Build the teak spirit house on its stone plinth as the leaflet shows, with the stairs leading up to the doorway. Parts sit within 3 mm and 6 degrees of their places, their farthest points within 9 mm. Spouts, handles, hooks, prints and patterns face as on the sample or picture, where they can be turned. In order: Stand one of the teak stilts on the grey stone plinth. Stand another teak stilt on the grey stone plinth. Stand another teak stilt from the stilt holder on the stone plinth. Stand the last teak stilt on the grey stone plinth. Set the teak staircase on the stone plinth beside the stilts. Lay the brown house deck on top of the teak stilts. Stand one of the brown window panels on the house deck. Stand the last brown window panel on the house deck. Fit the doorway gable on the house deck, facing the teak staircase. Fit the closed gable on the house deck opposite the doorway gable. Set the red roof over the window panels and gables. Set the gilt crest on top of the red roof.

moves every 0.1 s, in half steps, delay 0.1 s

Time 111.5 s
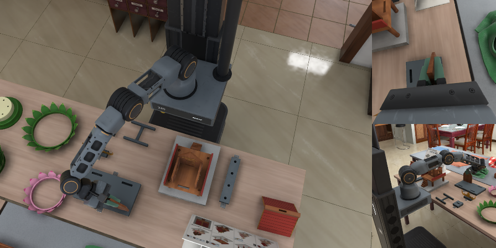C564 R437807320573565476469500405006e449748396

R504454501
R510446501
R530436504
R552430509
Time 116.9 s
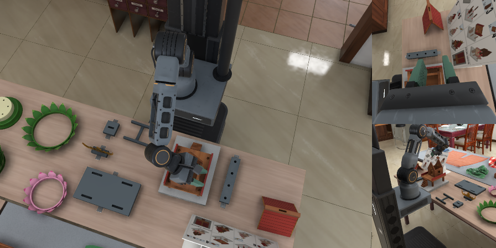C564 R523770333572566479473500404036e492699417

R598520475499498502500
R596522474499498502500
R598524475
R598524473501500503500
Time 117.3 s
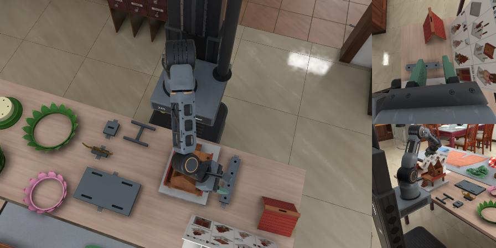C564 R544775328571567480474499403036e500703411

R596524472
R596524474499498502500
R596526474499498502500
R596528472501500503500
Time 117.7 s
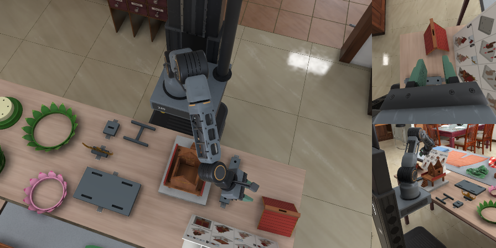C564 R565780322570569482475499403036e509710404

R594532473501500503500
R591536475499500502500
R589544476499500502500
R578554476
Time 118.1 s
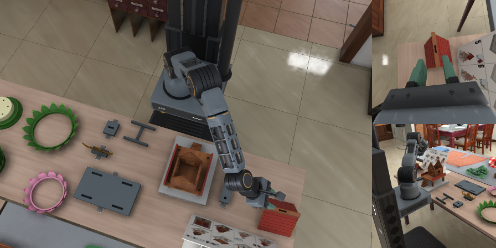C564 R585787317569570482476500403036e520721397

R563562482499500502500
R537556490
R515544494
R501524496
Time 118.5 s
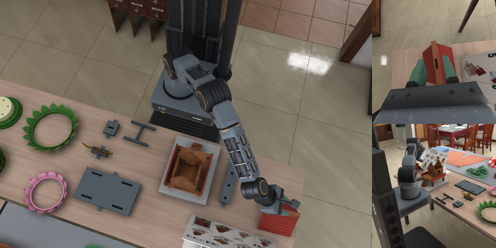C564 R595797315569571482476499403036e525730394

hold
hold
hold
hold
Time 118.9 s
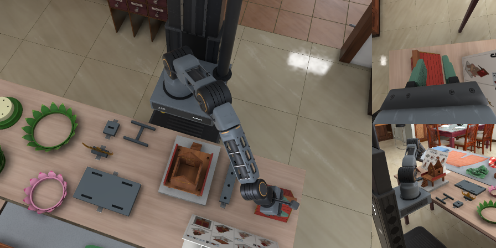C564 R595799315569570482476499403036e526732393

R497502516
R497502533
R496500556
R496504566
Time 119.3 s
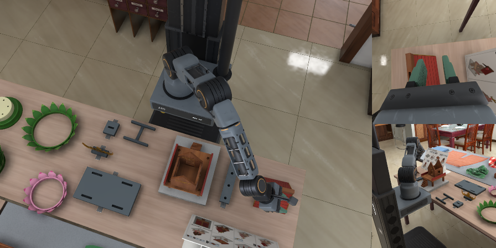C564 R594800319569570482475499403036e525729394

R503522552500502500500
R512538525
R517542506
R515532501
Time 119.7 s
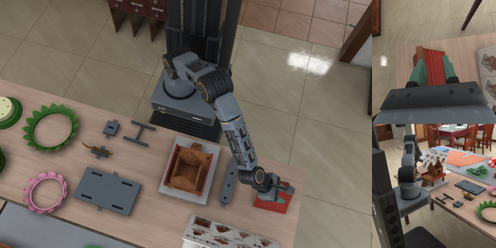C564 R595804328569570481474499403036e526723399

R511536499502500501463
hold
R507536498499500504500
hold
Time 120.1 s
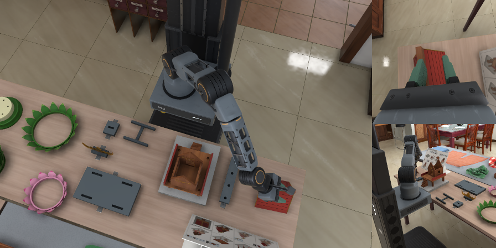C564 R596804328570569483475501403037e527724398

hold
hold
hold
hold
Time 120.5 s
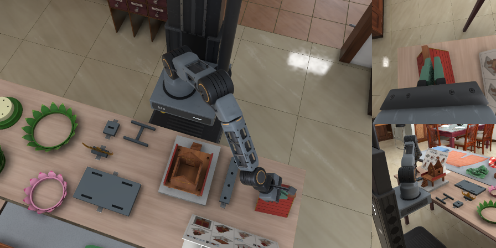C564 R597804328570569482475500403000e527725398

R502536501
hold
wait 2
R500520500
R500504500501498504537
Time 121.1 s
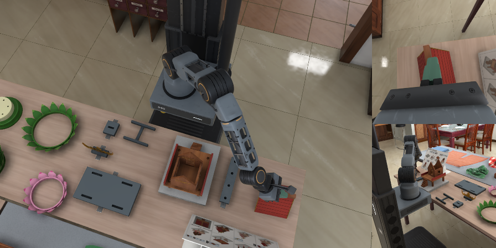C564 R597804328570569481475500403000e527724398

R496488505
R490474511499496502500
R483474518500494500500
R480488521500494500500
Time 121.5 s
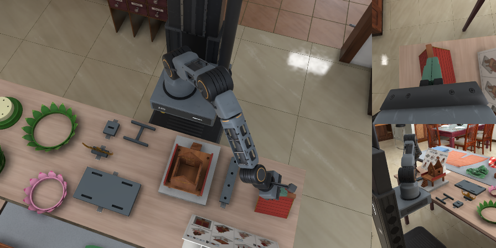C564 R595801330569570483477499403004e526722400

R487496514500496500500
hold
hold
R500500500
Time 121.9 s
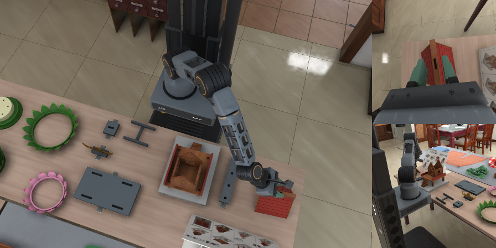C564 R593800332570570485479499402037e524719401

hold
hold
R507520498
R516538497
R518542496
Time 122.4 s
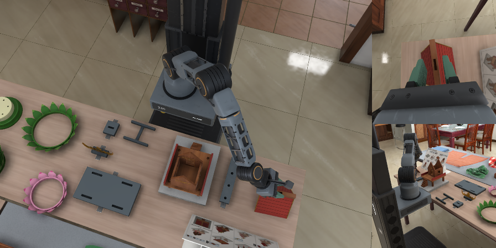C564 R594804332569570485479499402037e526721400

R516532497
R509520499
R503508499
hold
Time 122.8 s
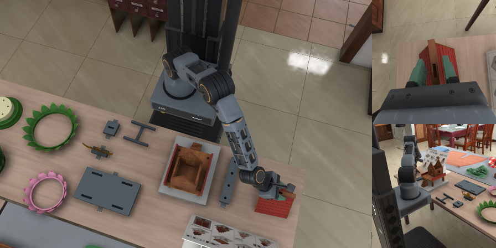C564 R597808332570570485479499402037e527725398

R498500499500500500463
R500500500
hold
hold
hold
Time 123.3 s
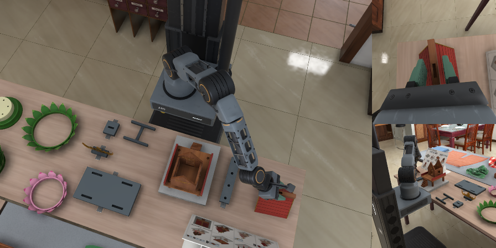C564 R597808332570570485479499402027e527725398

hold
hold
hold
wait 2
R500484500
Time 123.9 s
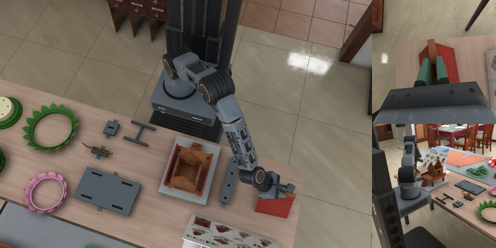C564 R597808332570570485479499402014e527725398

R500466500
R498448499496504499500
R494436498495508496500
R487418500492516493500
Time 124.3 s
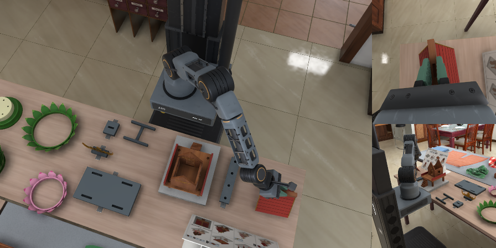C564 R596800331570569482477498403014e525719402

R477406500490522492500
R463402504488526492500
R449406506490530492500
R438416508492534493500
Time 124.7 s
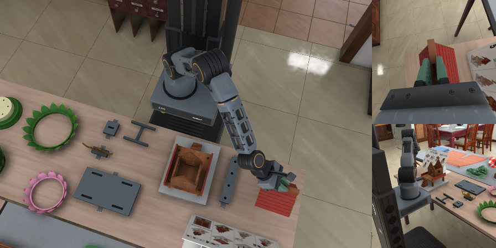C564 R590781332569563465461493408014e518705414

R432426508494534494500
R429438509494534494500
R427446511496536492500
R424454512498536495500
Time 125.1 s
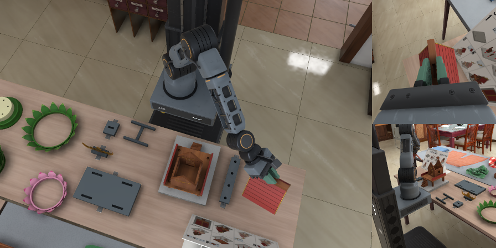C564 R575766334561557445438492422014e509695428

R422458511498536495500
R421462513498536495500
R421464513498536495500
R421464513498536495500
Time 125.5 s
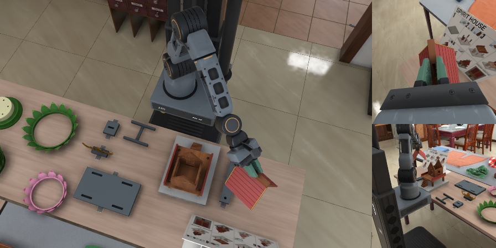C564 R558757336547554430419494441014e502691440

R421466513498536495500
R421466513498536493500
R421466513498536493500
R420468512498536493500
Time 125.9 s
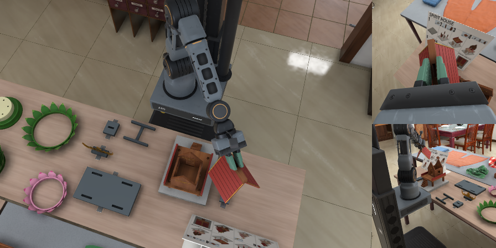C564 R543750339531551420408497462014e498689449

R419470514500536494500
R416476515502538494500
R416486515504536495500
R416502517506536494500
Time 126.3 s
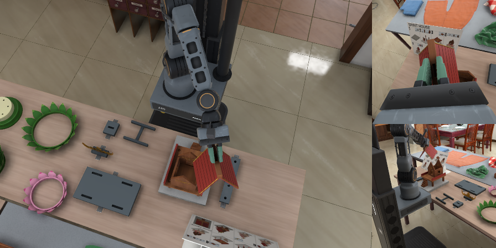C564 R523744342508551414400503492014e494689461

R420518517510534495500
R429540516516532497500
R445564513522528499500
R463582508527524501500
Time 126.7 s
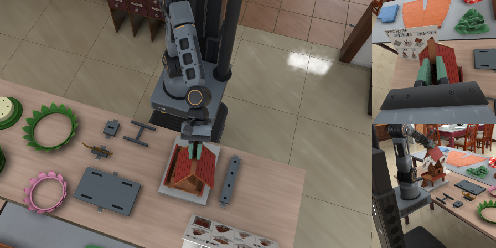C564 R507750346490559420401505516014e494689460

R480584508527518503500
R492566506518510502500
R497542503
R499520502
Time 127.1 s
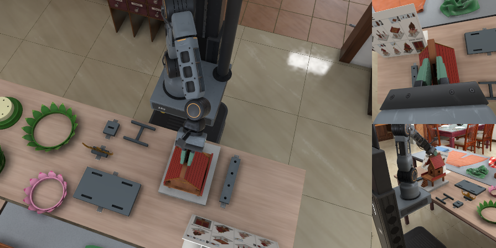C564 R503766347481570431404500528014e496689452

hold
hold
hold
hold
R501506498
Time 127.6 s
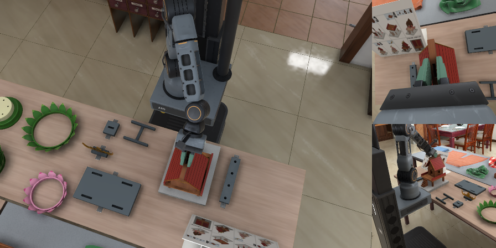C564 R503767347481570431404500527014e496689451

R503514499
R503520499
R500518500
R500516500
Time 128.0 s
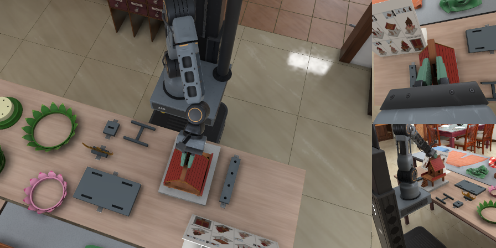C564 R503770347481570431404500527014e497689449

R499514502
hold
hold
hold
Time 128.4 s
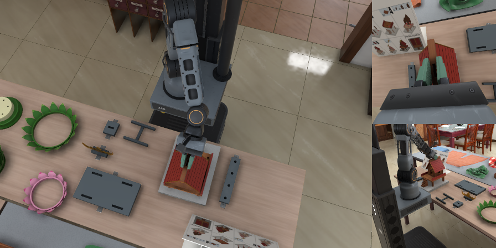C564 R503773347481570431404500527014e497689448

hold
R498500499500500500517
hold
hold
R500500500
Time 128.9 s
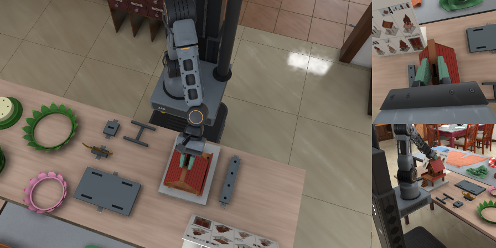C564 R503773347481570431404500527024e497689448

hold
hold
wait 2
R502484507
R502468513500502500496
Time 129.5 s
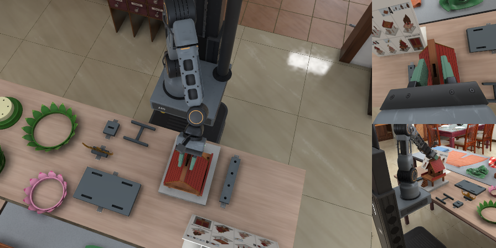C564 R503772347481570431404500527031e497689448

R493452519500506500500
R476448521502510501500
R440468528502520501500
R409498532501530498500
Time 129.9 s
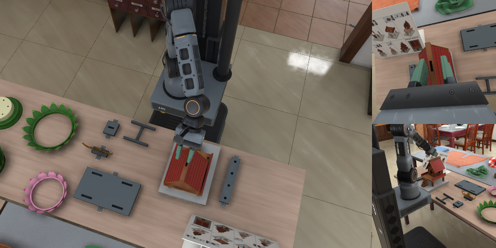C564 R497762352475570434406500535027e495689458

R398518532501536498500
R402526532500538500500
R407532531502540501500
R414532529502538501500
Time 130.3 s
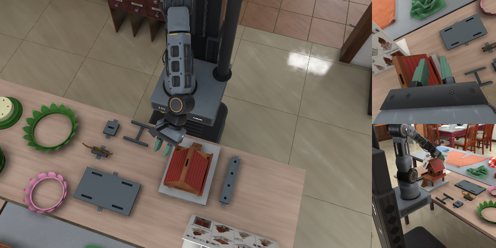C564 R476768358459571443420501559027e495689459

R418532529500538500500
R420532529500538500500
R421532528502540501500
R423530526502540501500
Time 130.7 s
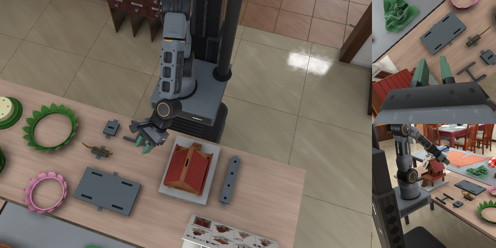C564 R458774364445572457439501579027e495689453

R425530527500538500500
R425530527500538500500
R427532528500538500500
R427532528500538500500
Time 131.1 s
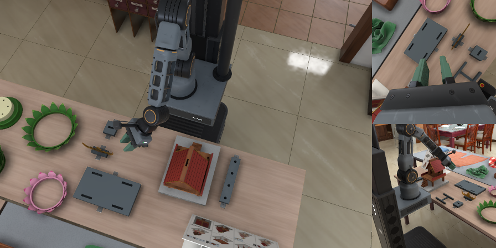C564 R442781369436572475464501593027e492690444

R426532529500538500500
R424536529500538500500
R425540527500538500500
R424544529500538500500
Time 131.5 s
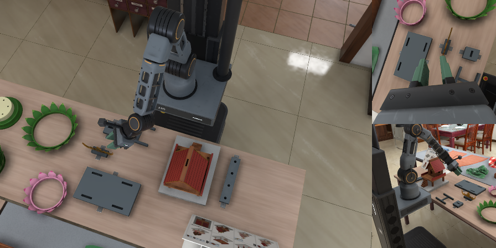C564 R428787375432573491488501599027e487692436

R426554529500538500500
R426564529502538501500
R436574525500534500500
R451580519500530500500
